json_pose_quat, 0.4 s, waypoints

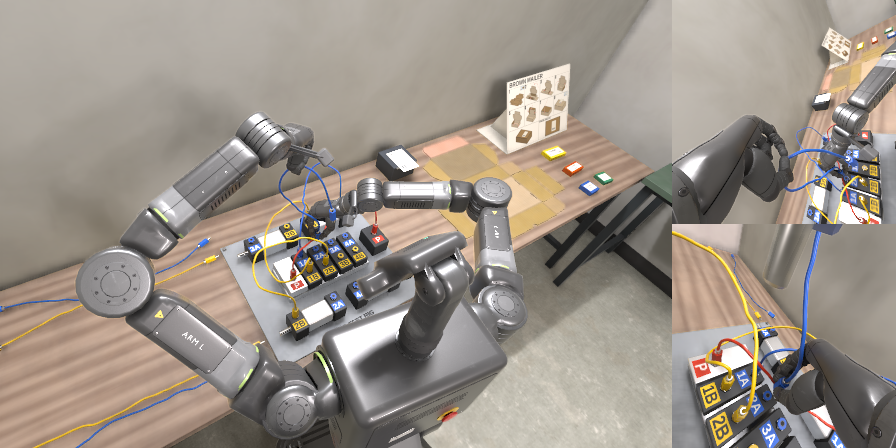R 493 -27 944, -6 17 -98, 72 69 8, 6, tips 14 33 124, 24 52 125, 5 57 125, -10 43 56, -22 41 51. L 446 48 1272, 16 -16 -97, -74 64 -22, 0, tips 18 -39 107, 20 -52 109, 7 -45 63, -10 -43 56, -22 -42 51. Base. Camera -171 291 1863, 56 -32 -76, -39 -92 10
{"right": {"position": [0.493, -0.027, 0.944], "rotation": [0.059, -0.385, -0.919, -0.069], "gripper": 0.006, "thumb": [0.014, 0.033, 0.124], "index": [0.024, 0.052, 0.125], "middle": [0.005, 0.057, 0.125], "ring": [-0.010, 0.043, 0.056], "little": [-0.022, 0.041, 0.051]}, "left": {"position": [0.446, 0.048, 1.272], "rotation": [0.041, -0.412, 0.904, -0.105], "gripper": 0.000, "thumb": [0.018, -0.039, 0.107], "index": [0.020, -0.052, 0.109], "middle": [0.007, -0.045, 0.063], "ring": [-0.010, -0.043, 0.056], "little": [-0.022, -0.042, 0.051]}, "base": [0.000, 0.000, 0.000]}

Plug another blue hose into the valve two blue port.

{"right": {"position": [0.493, -0.026, 0.917], "rotation": [0.059, -0.385, -0.918, -0.069], "gripper": 0.000, "thumb": [0.016, 0.055, 0.116], "index": [0.021, 0.042, 0.121], "middle": [0.005, 0.048, 0.120], "ring": [-0.010, 0.043, 0.055], "little": [-0.021, 0.041, 0.052]}, "left": {"position": [0.445, 0.056, 1.244], "rotation": [0.040, -0.428, 0.899, -0.085], "gripper": 0.001, "thumb": [0.018, -0.047, 0.102], "index": [0.021, -0.043, 0.103], "ring": [-0.011, -0.043, 0.056]}}
